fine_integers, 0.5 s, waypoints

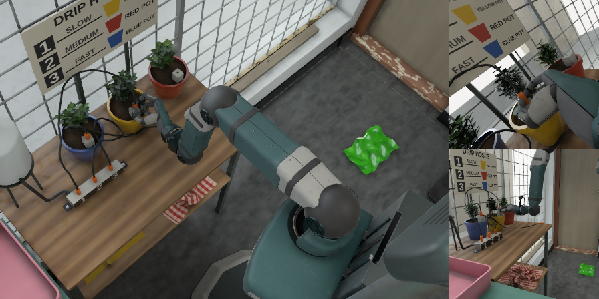R 695 -132 139, 91 38 -16, 39 -92 4, 0, tips 21 38 105, 19 59 110, 5 39 63. Camera 143 500 1487, 16 -44 -88, -83 -54 12
69545,-13180,13854,-21804,-4814,-18772,0,2106,3764,10484,1935,5949,10987,474,3945,6346

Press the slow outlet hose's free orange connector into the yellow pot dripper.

69635,-13340,14031,-21770,-4679,-18773,1518,1849,2321,10630,1854,7401,10843,582,4147,6764
